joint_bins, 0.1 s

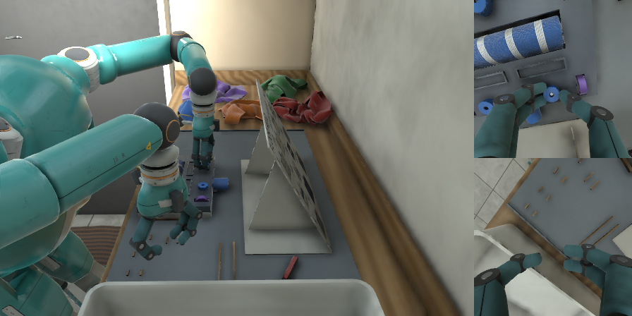R joints 96 96 -60 132 104 -89 14, 379 -281 133, 0 0 -100, 68 73 0, 29, tips 0 -24 130, 12 22 130, -12 22 131. L joints 102 66 -73 122 -88 85 152, 420 146 63, -1 -1 -100, 28 96 -1, 18, tips 0 17 146, 12 -18 147, -12 -17 147. Torso joints 401. Base. Camera 490 -807 606, 2 87 -49, 100 -2 0

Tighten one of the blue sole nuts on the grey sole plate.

128 128 128 128 128 128 128 59 128 128 128 128 128 128 128 128 128 127 128 129 128 126 129 85 1 128 126 126 128 130 127 128 130 126 128 128 128 128
